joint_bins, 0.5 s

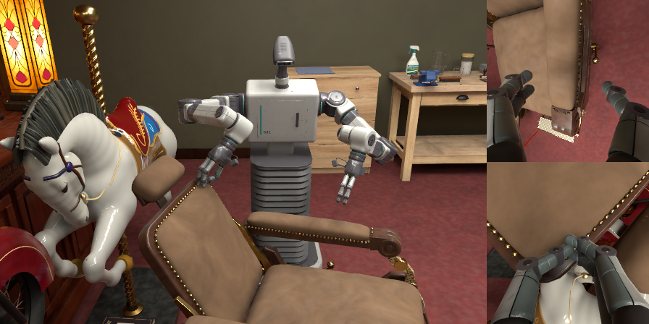R joints 113 30 -89 63 -127 96 -111, 783 -300 1030, 38 -55 -75, 61 -45 64, 0, tips 0 0 141, 12 3 146, -12 4 146. L joints 65 36 -39 102 62 -93 24, 704 207 923, 31 -30 -90, -87 29 -40, 101, tips 0 60 146, 12 -59 147, -12 -59 147. Torso joints 173. Camera 2112 -99 1648, -93 -4 -38, -3 100 -3

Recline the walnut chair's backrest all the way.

122 147 131 142 133 116 131 0 128 128 128 128 128 128 128 128 128 128 128 128 127 128 128 128 205 128 128 128 128 128 128 128 128 128 128
